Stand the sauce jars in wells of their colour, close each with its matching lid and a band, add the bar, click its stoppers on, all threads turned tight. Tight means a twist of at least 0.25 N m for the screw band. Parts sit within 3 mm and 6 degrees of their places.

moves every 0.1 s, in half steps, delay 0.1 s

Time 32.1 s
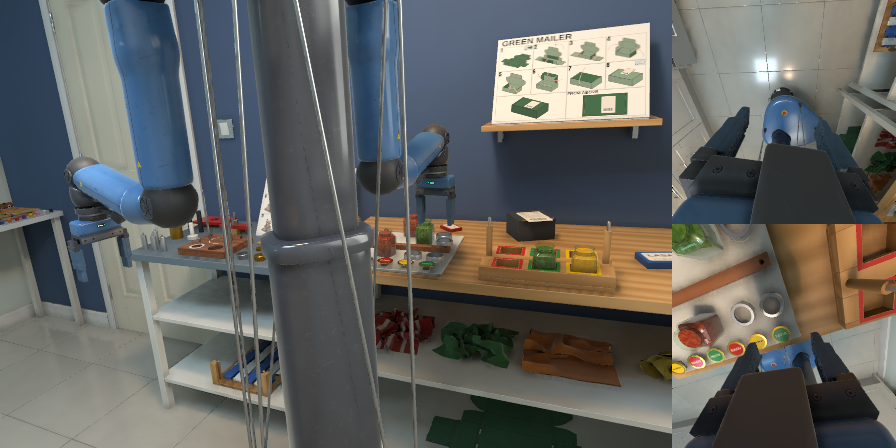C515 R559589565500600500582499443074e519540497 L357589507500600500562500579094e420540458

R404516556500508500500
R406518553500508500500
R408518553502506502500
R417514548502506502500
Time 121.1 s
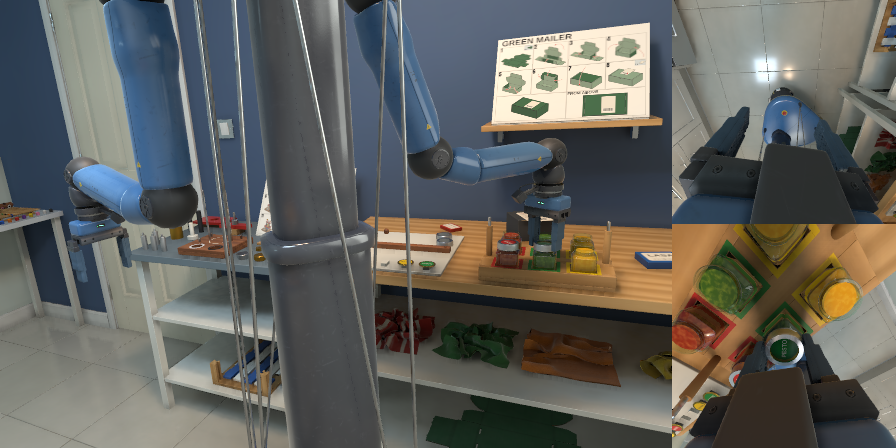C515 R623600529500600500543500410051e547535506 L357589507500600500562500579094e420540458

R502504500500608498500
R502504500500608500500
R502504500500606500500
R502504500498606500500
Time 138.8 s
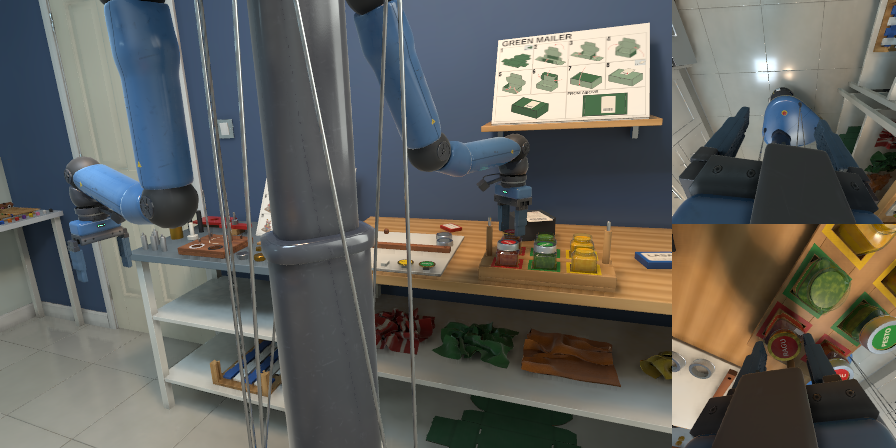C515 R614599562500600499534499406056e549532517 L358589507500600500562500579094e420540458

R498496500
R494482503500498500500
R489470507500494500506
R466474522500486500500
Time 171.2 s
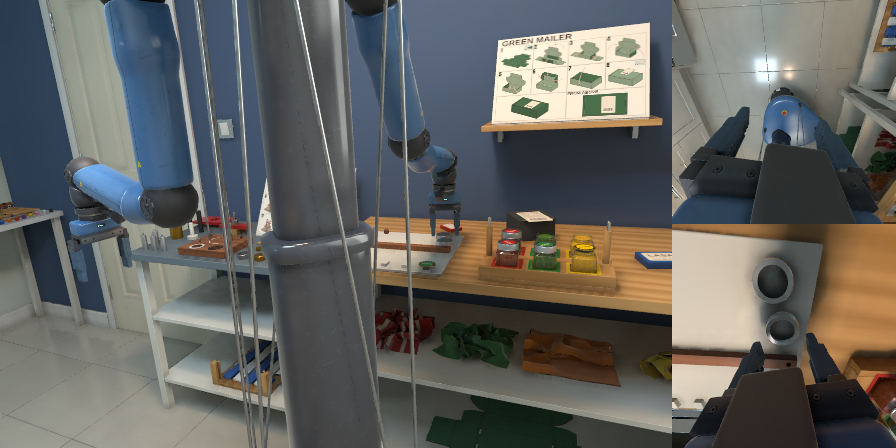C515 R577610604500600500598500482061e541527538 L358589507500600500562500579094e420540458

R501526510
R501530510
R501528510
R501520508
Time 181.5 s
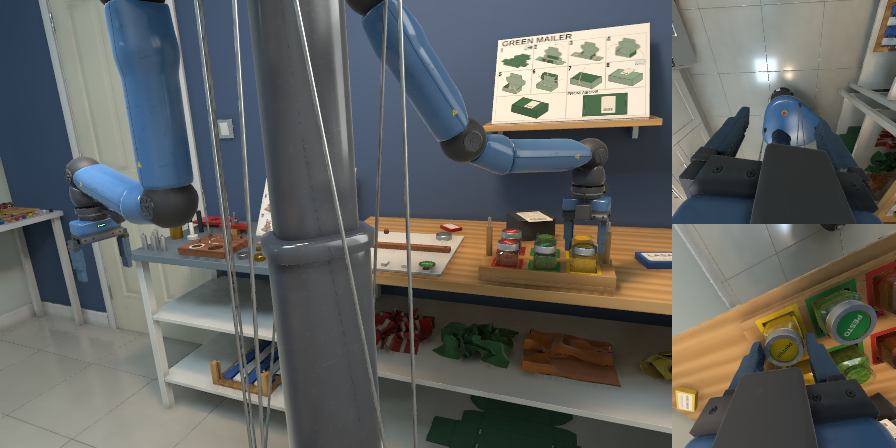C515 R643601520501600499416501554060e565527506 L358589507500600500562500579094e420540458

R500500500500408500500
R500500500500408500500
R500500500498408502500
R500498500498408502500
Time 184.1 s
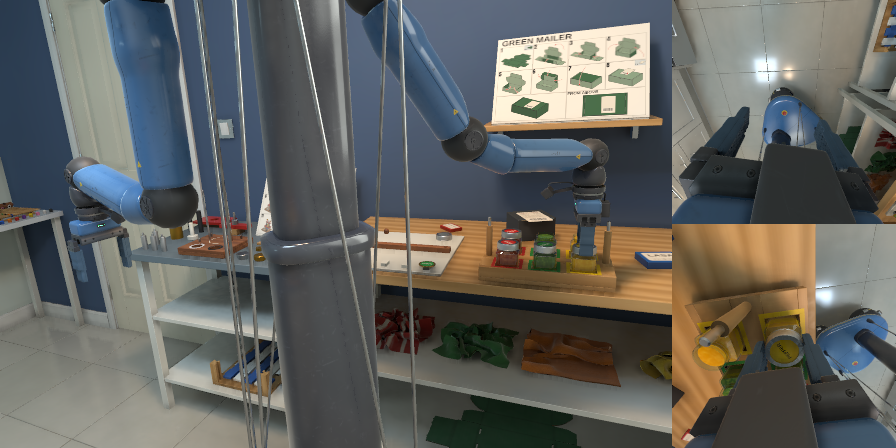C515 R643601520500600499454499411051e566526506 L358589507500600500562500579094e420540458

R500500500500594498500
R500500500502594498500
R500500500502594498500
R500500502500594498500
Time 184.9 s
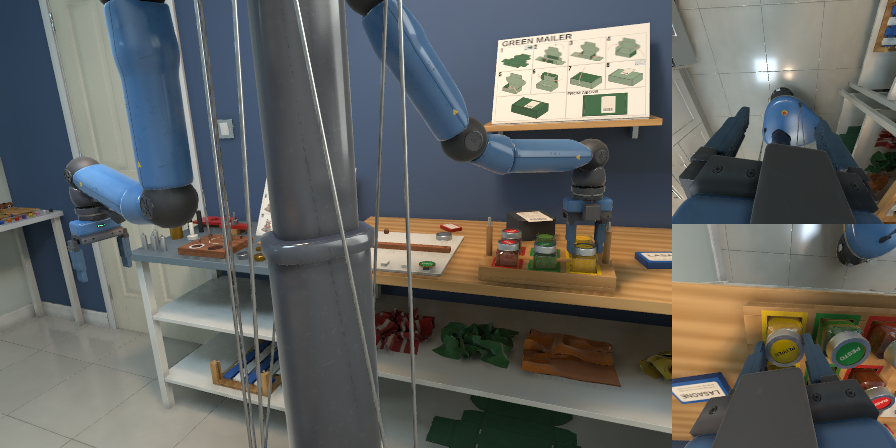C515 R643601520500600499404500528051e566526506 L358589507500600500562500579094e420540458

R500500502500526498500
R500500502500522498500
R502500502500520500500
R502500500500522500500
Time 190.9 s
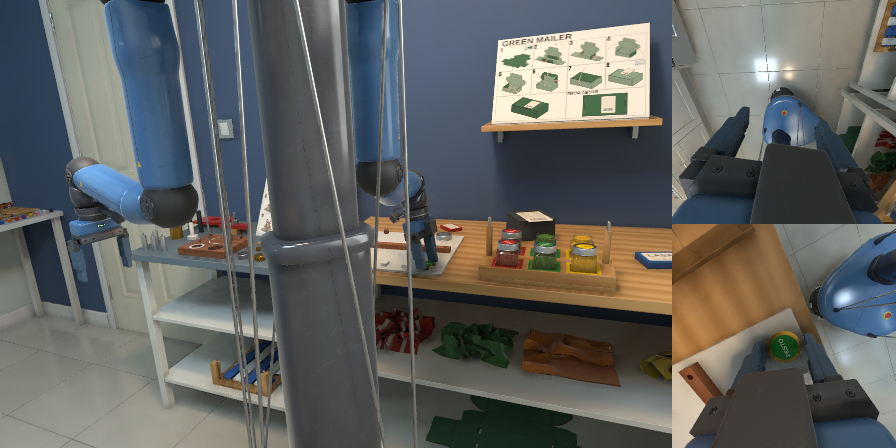C515 R554617558516598486435500424056e518539493 L358589507500600500562500579094e420540458

hold
hold
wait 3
R502484500
R508464499500498500500
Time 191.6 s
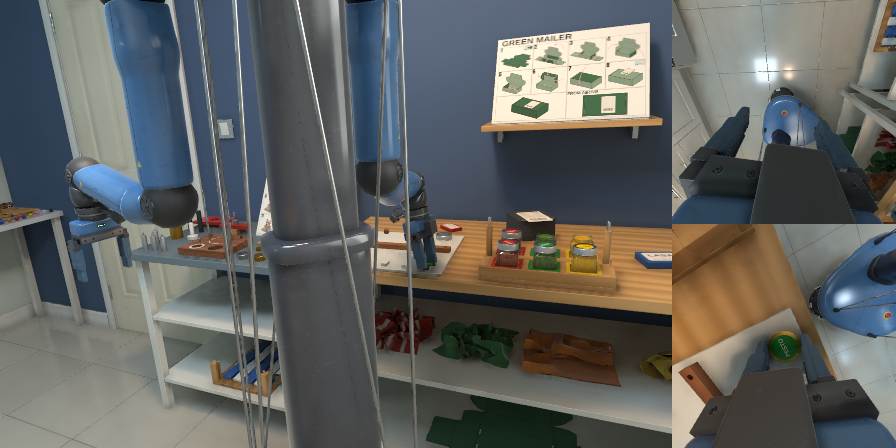C515 R554617558516598486435500424046e518539493 L358589507500600500562500579094e420540458

R527450493500490500500
R547440488500484500500
R561434487500482500500
R567432486500480500500
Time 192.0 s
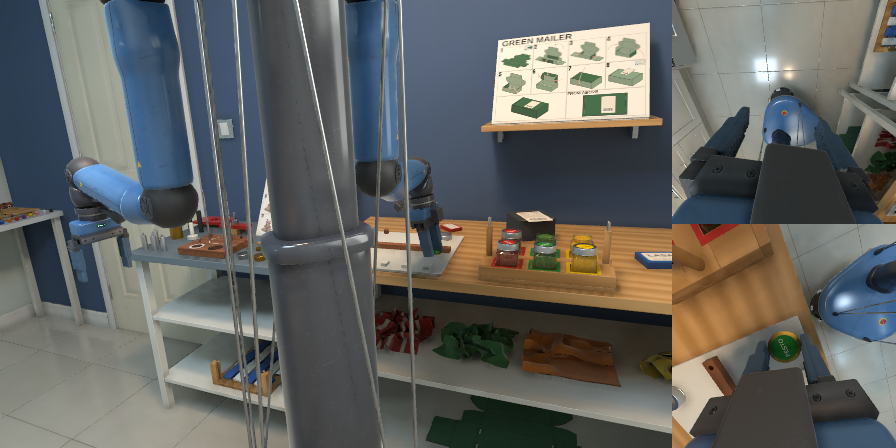C515 R560606557516598488440500420046e517539492 L357589507500600500562500579094e420540458

R567434486500478500500
R567434486500478500500
R567434486498480500500
R567434488498480500500
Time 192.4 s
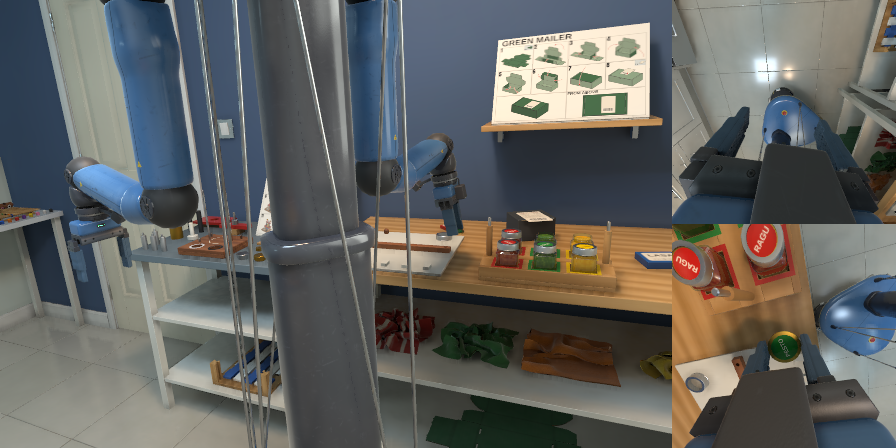C515 R577589553517598492456500410046e518540496 L358589507500600500562500579094e420540458

R565438486500480500500
R561446485500480500500
R548466484500486498500
R535484486500490498500
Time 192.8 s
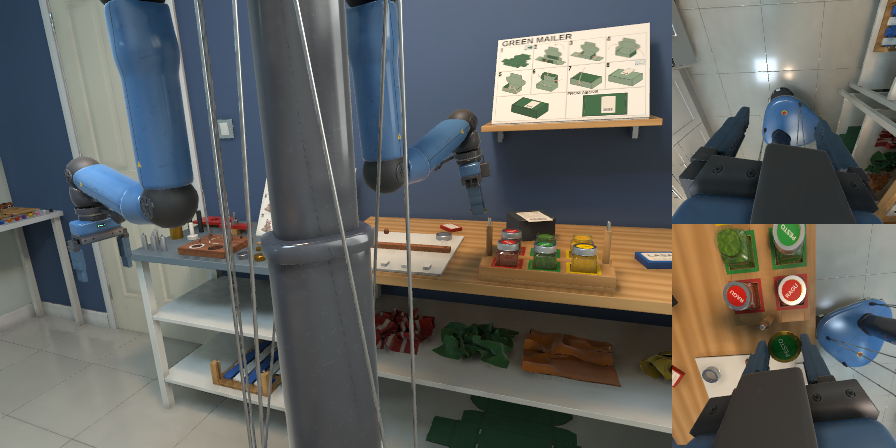C515 R591577550518598495470500405046e524539501 L358589507500600500562500579094e420540458

R517494492
R506500497
hold
hold
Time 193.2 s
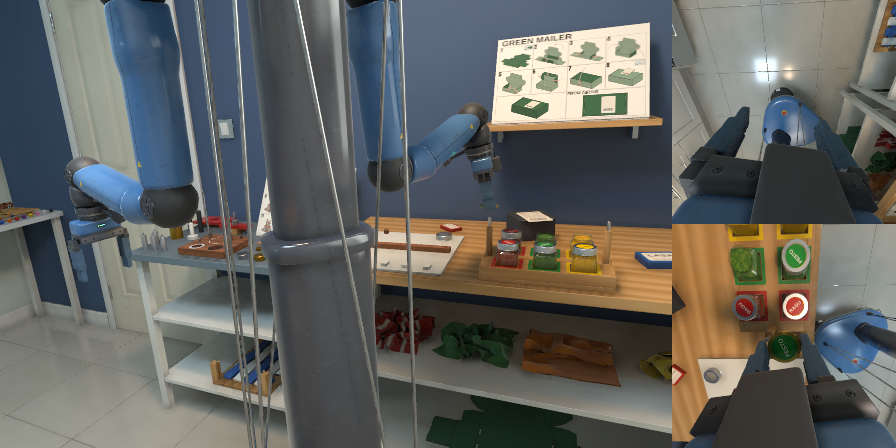C515 R594576548519598495473500404046e524539501 L358589507500600500562500579094e420540458

hold
B505497500
B512491499
B521485498
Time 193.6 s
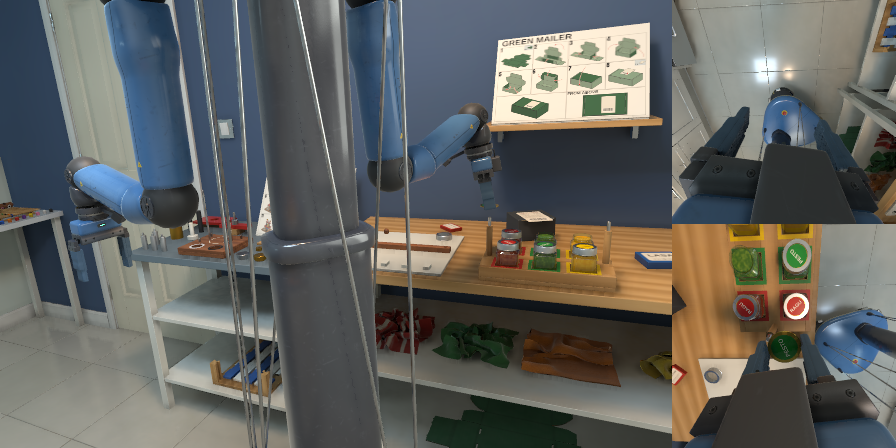C515 R594575549519598496473501404046e525539502 L358588508500600500562500579094e420540458

B528480497
B533477497
B534475497
R500500502 B534475497
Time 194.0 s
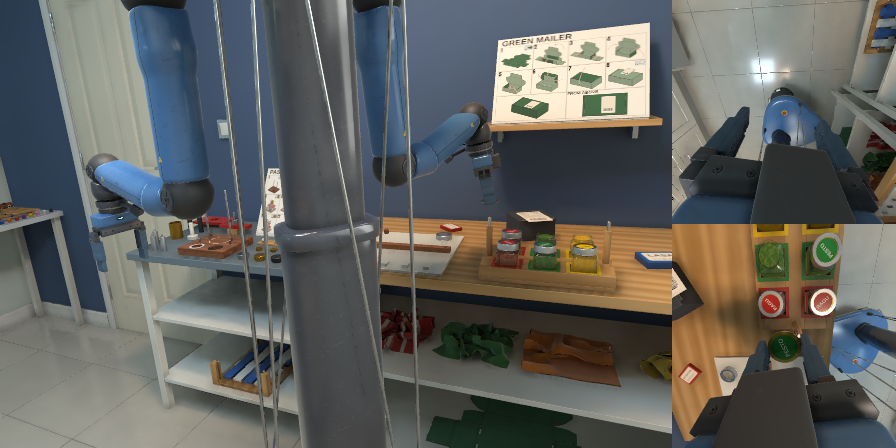C515 R600576567519598495472500404046e530539520 L363589527500600500563500578094e425540477

B531478497
R499496494500500500500 B526482498
B519486498
B511492499
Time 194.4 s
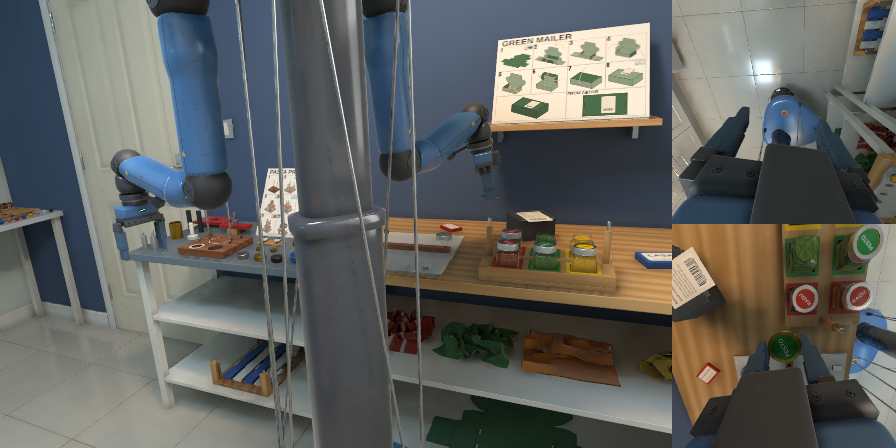C515 R605576580519598494471500404046e534539534 L368589543500600500563500577094e429540492

B504497500
hold
hold
hold
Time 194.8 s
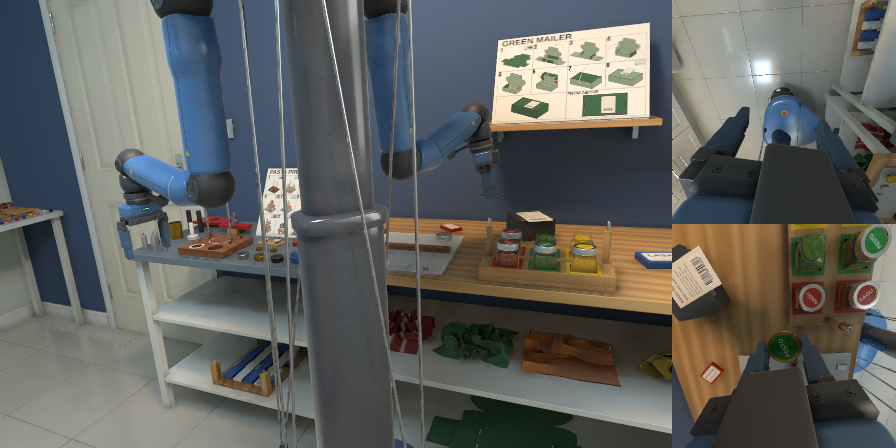C515 R605576581519598494471500404046e535539535 L368589543500600500563500577094e429540493

hold
R500502504
hold
hold
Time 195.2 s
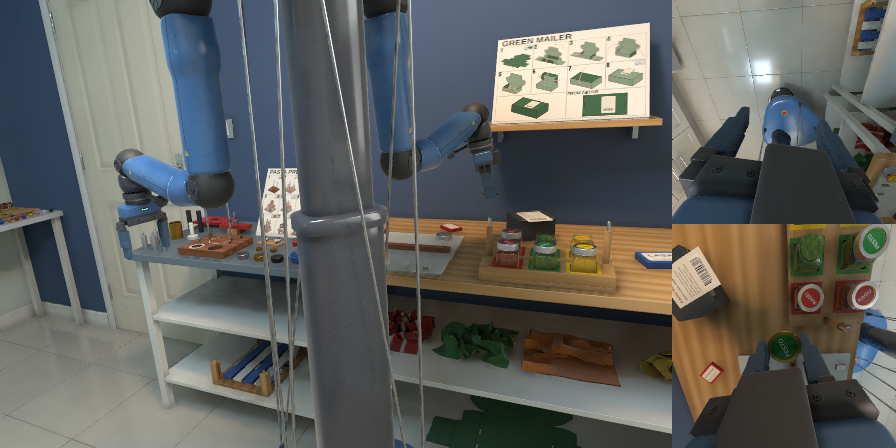C515 R605576581519598494471500404046e535539535 L368589543500600500563500577094e429540493

hold
hold
R513506486500496500500
R527516473500490500500
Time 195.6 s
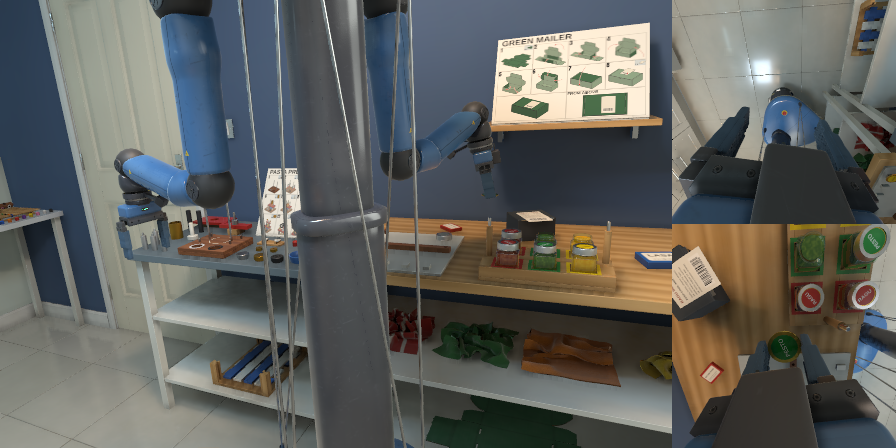C515 R606576580519598495472500404046e535539535 L368589543500600500563500577094e429540493

R543526459500484500500
R554532447500480500500
R552530448500480498500
R543524455500484498500
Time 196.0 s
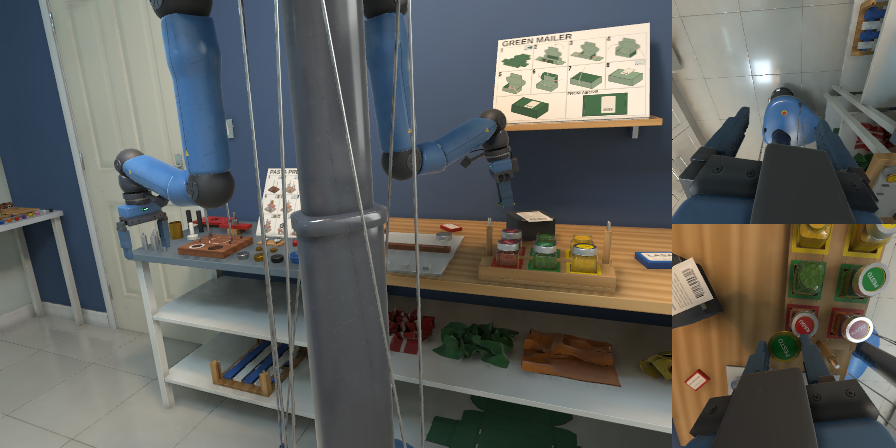C515 R617583569519598498486500401046e536539534 L368589543500600500563500577094e429540493

R540522459500486498500
R540524459500484498500
R549528452498482498500
R554532447498480498500
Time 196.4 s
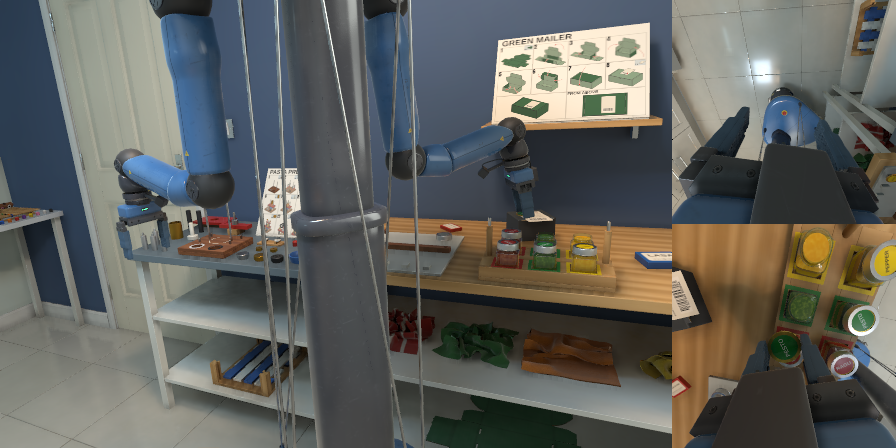C515 R626589559520598500499500400046e539539534 L368589543500600500563500577094e429540493

R543524459500484498500
R525514473500490498500
R514506484
R507504493500498500500
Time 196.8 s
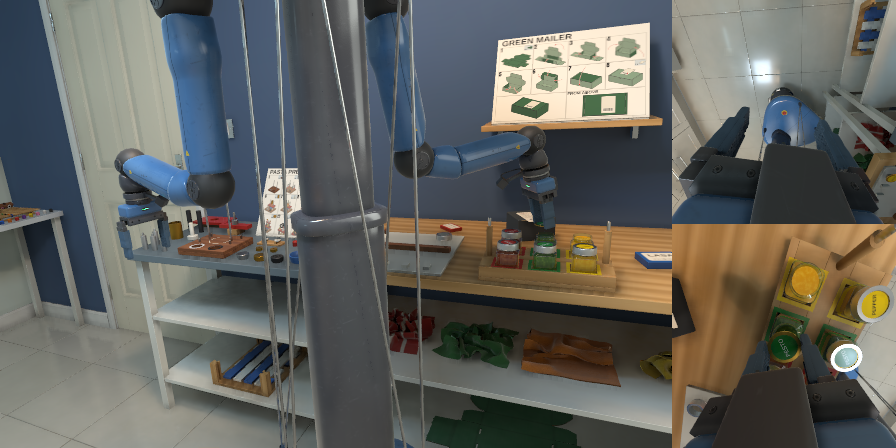C515 R633593553521598501507500400046e543538534 L368588543500600500563500577094e429540493

hold
R500500500
hold
hold
hold
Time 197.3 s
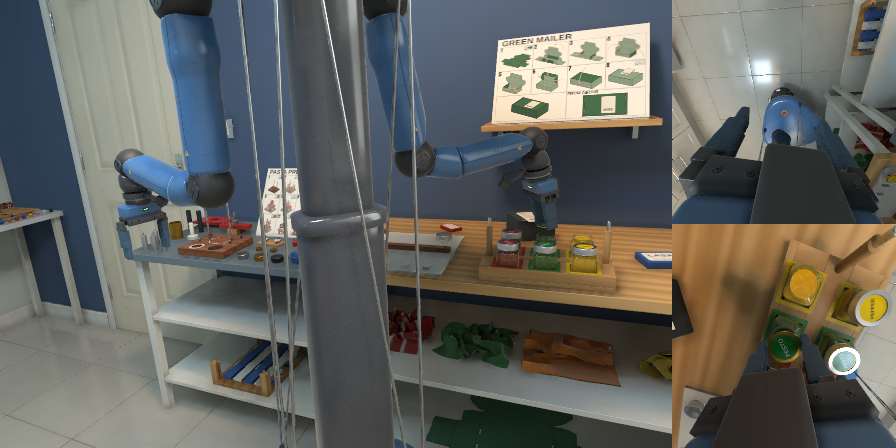C515 R634593552521598501508500400046e544538534 L368589543500600500563500577094e429540493

hold
hold
hold
R500512500
R500524502
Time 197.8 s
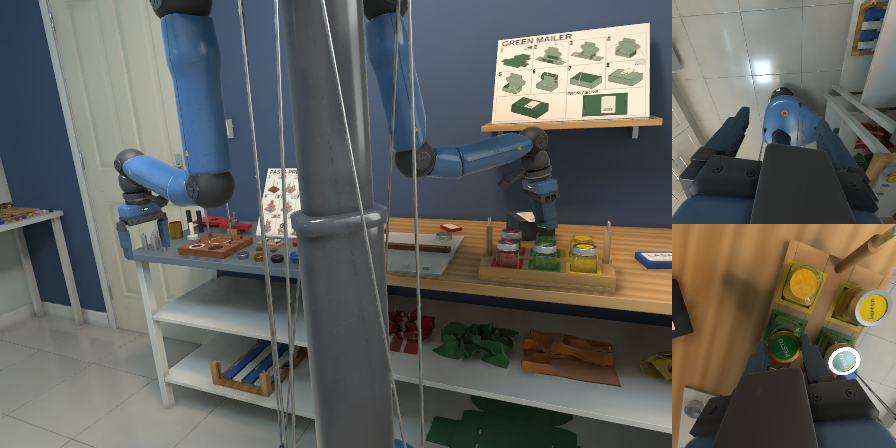C515 R634593552521598501508500400046e544538534 L368589543500600500563500577094e429540493

R500526502
R502522502
R500514500
hold
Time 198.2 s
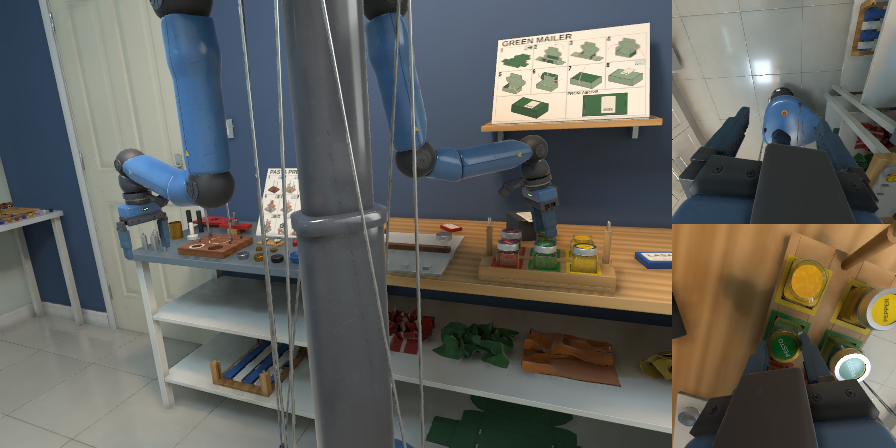C515 R634599553521598501508500400046e544538534 L368589543500600500563500577094e429540493

hold
R500500500500500500510
R500500500500500500509
hold
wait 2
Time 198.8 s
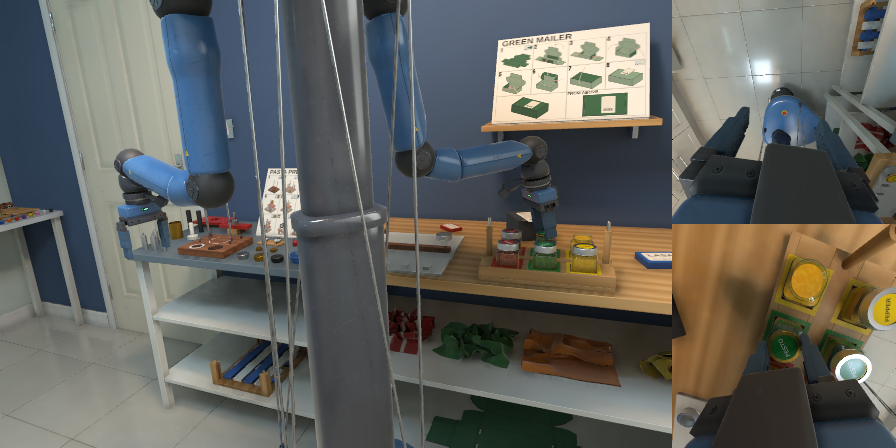C515 R634599553521598501508500400046e544538534 L368589543500600500563500577094e429540493

hold
R500496500
R498482502498498500500
R493470509498494500506
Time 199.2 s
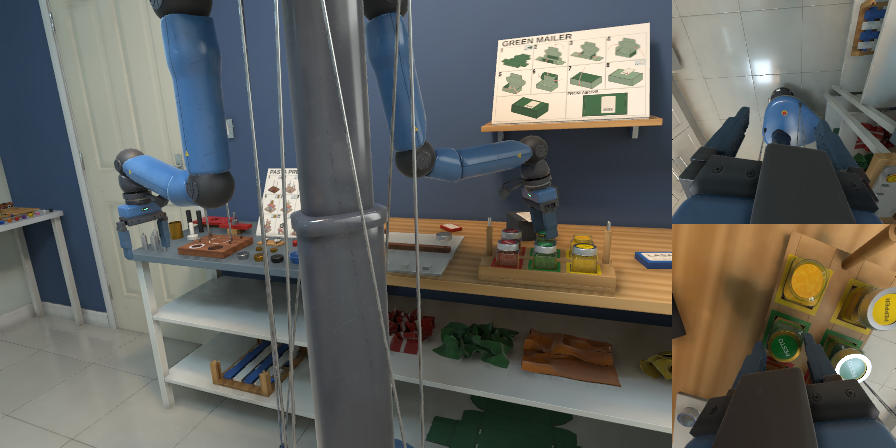C515 R634598553521598501508500400055e544538534 L368589543500600500563500577094e429540493

R477470529496484502500
R459476549495474505500
R449480566495466505500
R442486575493462507500
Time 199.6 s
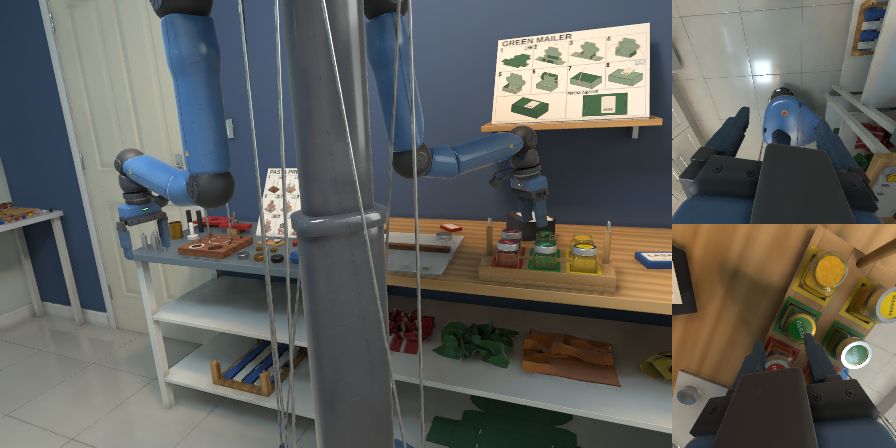C515 R627592561519598501523497403061e541539535 L368589543500600500563500577094e429540493

R439492578493460507500
R439496578495458507500
R439502578495458509500
R439508578495458507500
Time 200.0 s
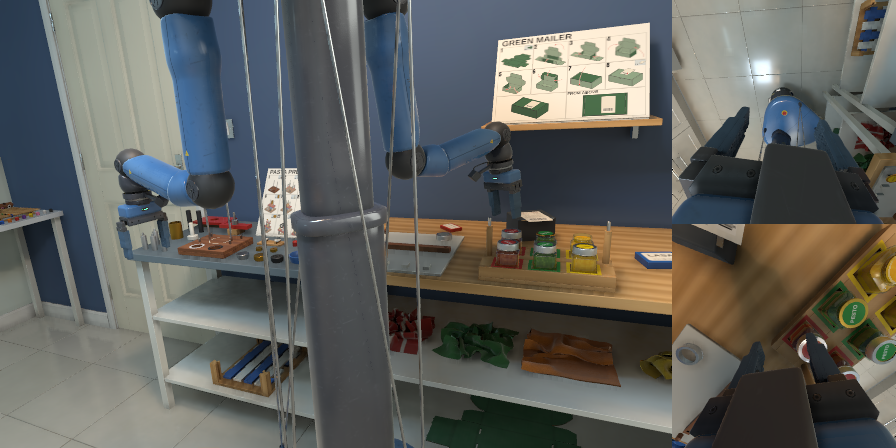C515 R612591580513599500556493417061e538539536 L368589543500600500563500577094e429540493

R439516578495458507500
R441522577497458508500
R442530575497460508500
R444538573497460506500
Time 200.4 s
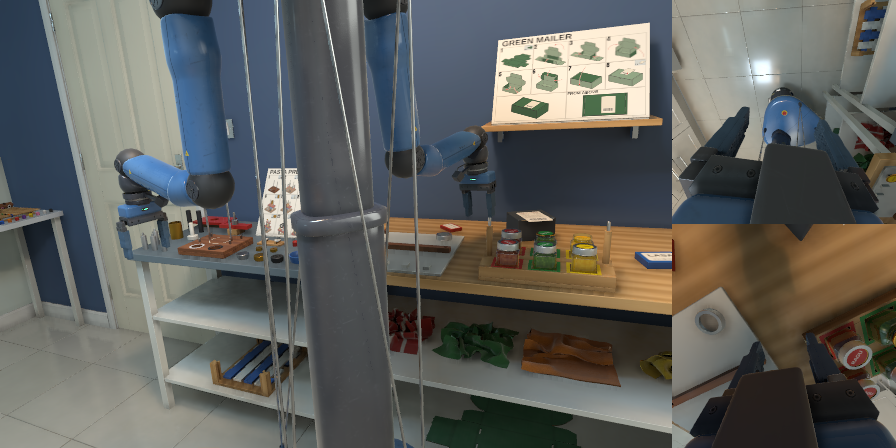C515 R598596597508600500579494440061e539539540 L368589543500600500563500577094e429540493

R444542571499458506500
R446542569499458508500
R447542565499460508500
R451538562501464506500
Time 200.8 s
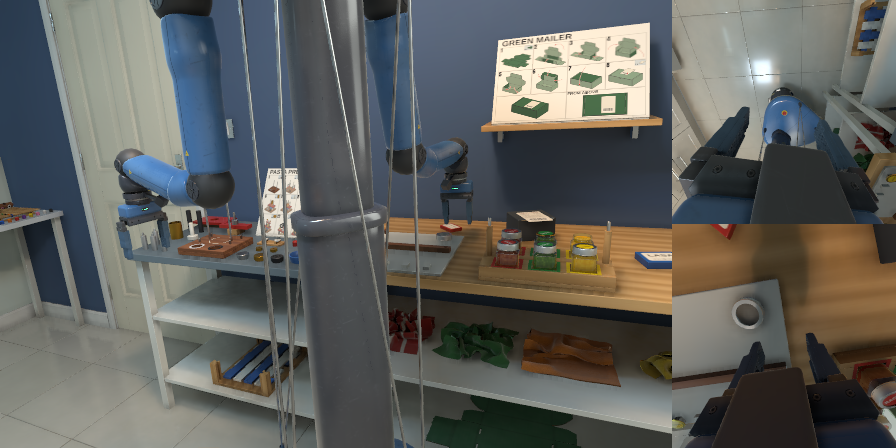C515 R586605613502600499595497468061e541537548 L368589543500600500563500577094e429540493

R463528549501474506500
R475518531500482504500
R487510514
hold
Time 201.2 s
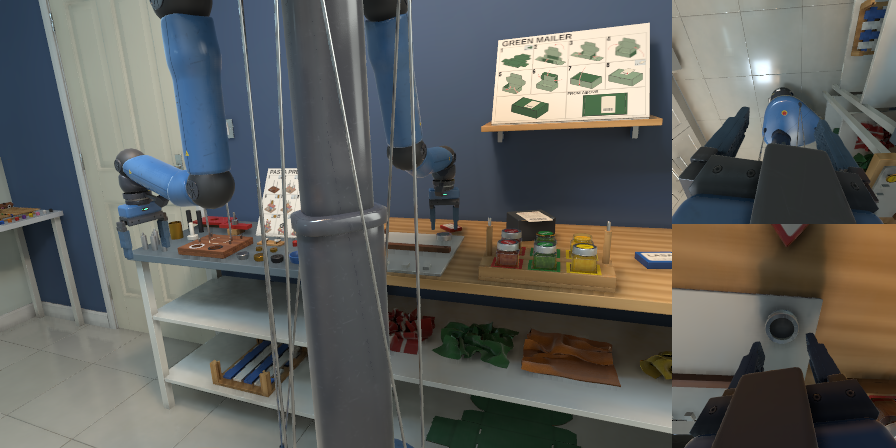C515 R580610621500600499598500482061e542536553 L368589543500600500563500577094e429540493

hold
hold
hold
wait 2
R500508504
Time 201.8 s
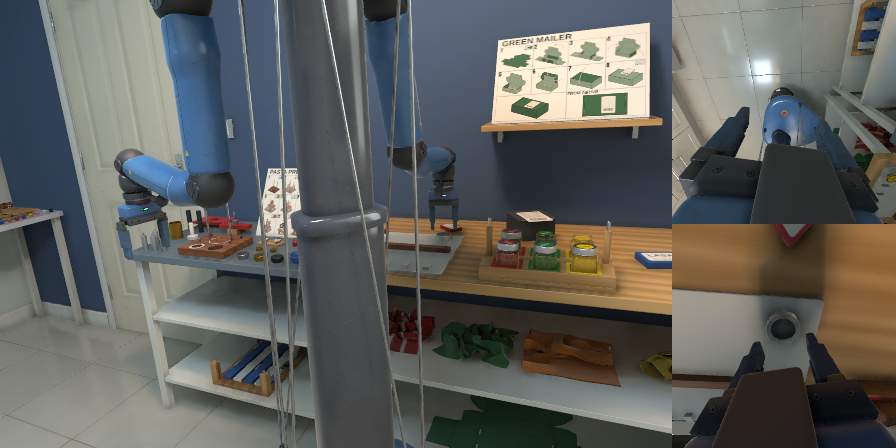C515 R580610620500600499598500482061e542536552 L368589543500600500563500577094e429540493

R503520508502498500500
R503528510
R503530510
R503526512
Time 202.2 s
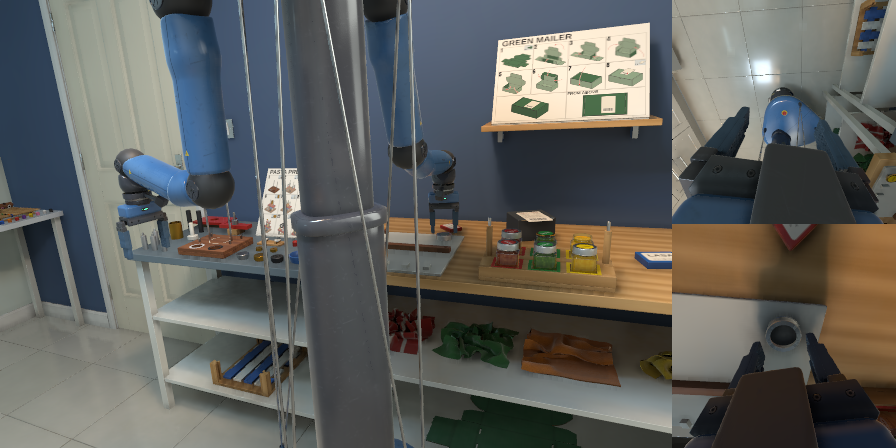C515 R581614622500600500599500483061e543535554 L368589543500600500563500577094e429540493

R501520508
R500510504
hold
hold
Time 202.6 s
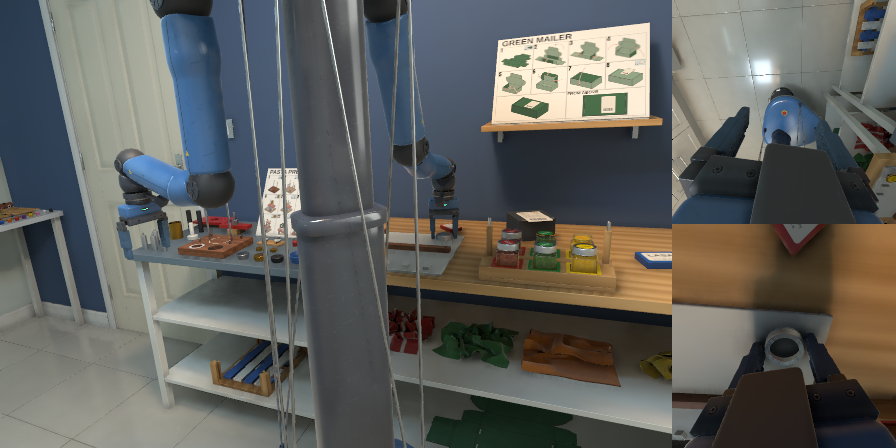C515 R581619624500600500599500483061e544534557 L368589543500600500563500577094e429540493

R500500498500500500483
hold
hold
hold
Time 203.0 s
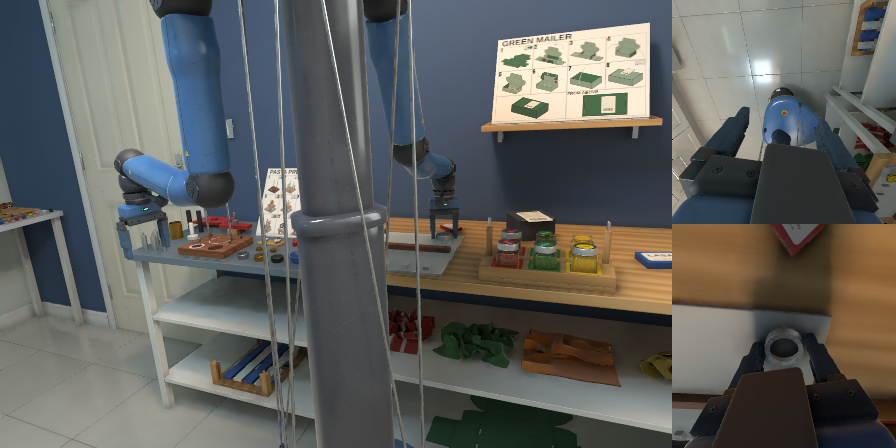C515 R581619624500600500599500483061e544534557 L368589543500600500563500577094e429540493

hold
hold
hold
hold
R502482498500498500490
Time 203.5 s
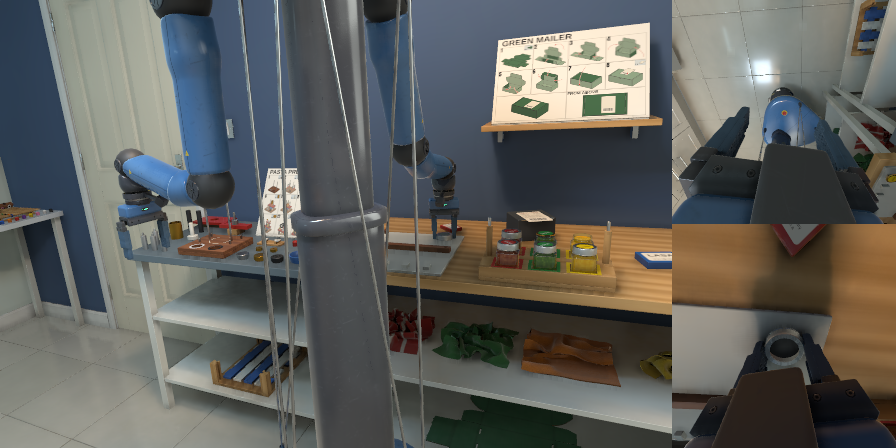C515 R581619624500600500599500483052e544534557 L368589543500600500563500577094e429540493

R507464491500494500500
R521454471500480500500
R536452449500464500500
R547450436500454500500
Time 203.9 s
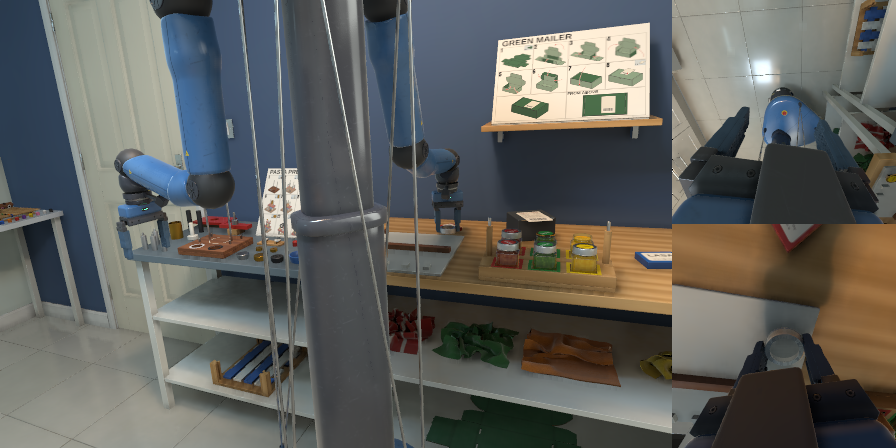C515 R584611619500600501600500494052e543536554 L368589543500600500563500577094e429540493

R550450430498450500500
R552450429498450500500
R552450429500450500500
R554456427498448498500
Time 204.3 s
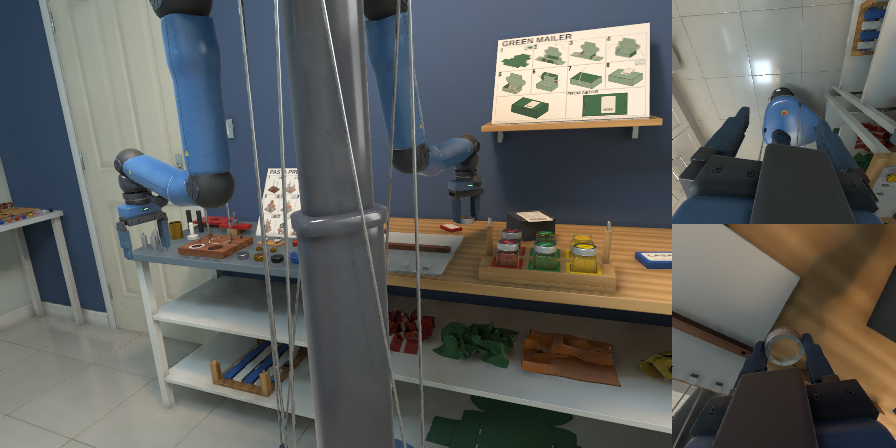C515 R596599604499600501595500532052e542537545 L368589543500600500563500577094e429540493

R556462425498448498500
R556470425498448500500
R556480425500450500500
R547490436500460500500
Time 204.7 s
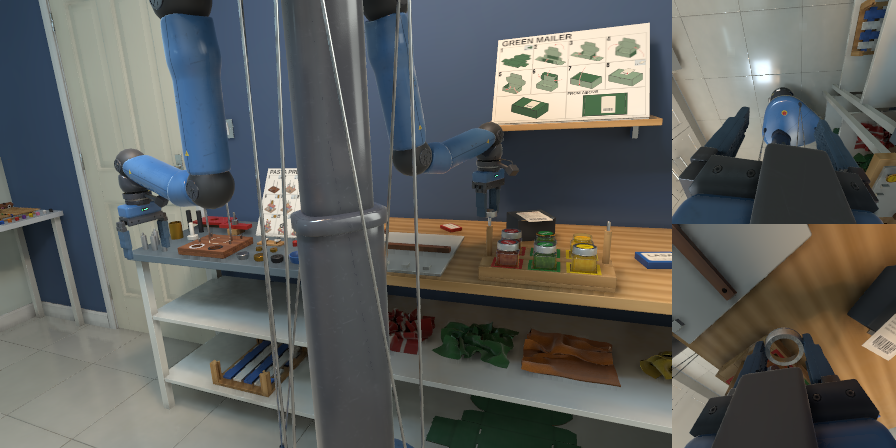C515 R608592588499600500575500566052e543538541 L368589543500600500563500577094e429540493

R538496449498468498500
R535498454498468498500
R538500449500466500500
R547504438500460500500
